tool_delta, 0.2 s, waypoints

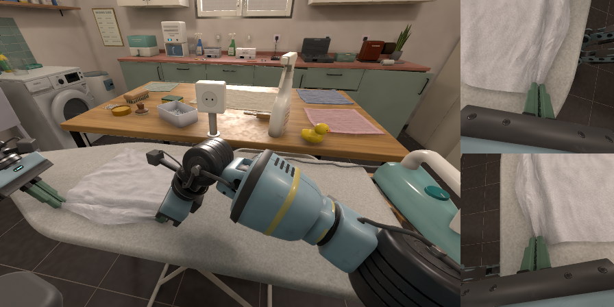R -158 364 271, -58 81 6, 10 1 99, 1. L -434 364 313, 50 86 -6, -10 -1 -100, 2. Camera 1322, 0 57 82, 100 0 0

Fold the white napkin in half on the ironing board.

R506495486500499501499 L511505490500499501499
